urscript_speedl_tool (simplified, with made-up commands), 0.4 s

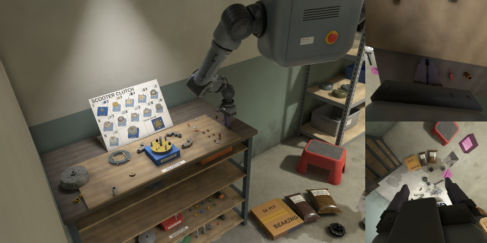R 815 539 1647, 0 100 0, 98 0 21, 94. L 205 876 1444, 0 100 0, -54 0 84, 8. Base. Camera 899, -3 50 86, 100 7 0

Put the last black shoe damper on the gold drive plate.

right: speedl(in_tool([0.000, 0.000, 0.000, 0.00, 0.00, 0.00]), a=5)
right: rq_move(0)
left: speedl(in_tool([0.175, -0.012, -0.080, 0.01, 0.02, -0.20]), a=5)
left: rq_move(238)
set_base([0.000, 0.000, 0.000])
